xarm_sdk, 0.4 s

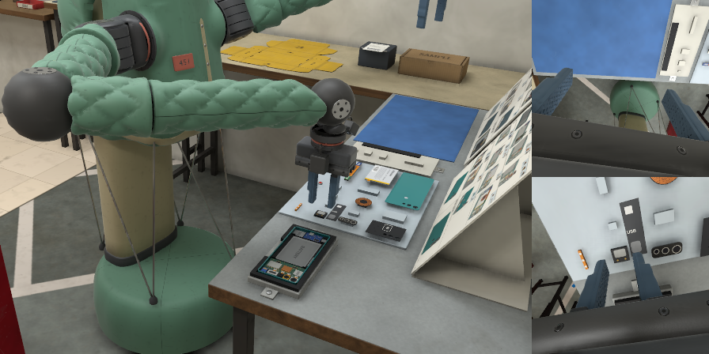R 735 -242 45, 0 0 -100, 99 17 0, 31. L 694 316 317, 0 0 -100, 0 -100 0, 110. Camera 1212 -1102 600, -52 72 -46, 80 60 3
right.set_servo_cartesian([735.5, -242.1, 45.2, 179.9, 0.2, 99.8])
right.set_gripper_position(240)
left.set_servo_cartesian([694.2, 316.2, 316.9, -180.0, 0.1, 0.0])
left.set_gripper_position(850)

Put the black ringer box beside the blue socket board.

right.set_servo_cartesian([735.8, -241.4, 43.5, 179.9, 0.0, 99.8])
left.set_servo_cartesian([693.8, 316.0, 316.9, -179.9, 0.1, 0.1])
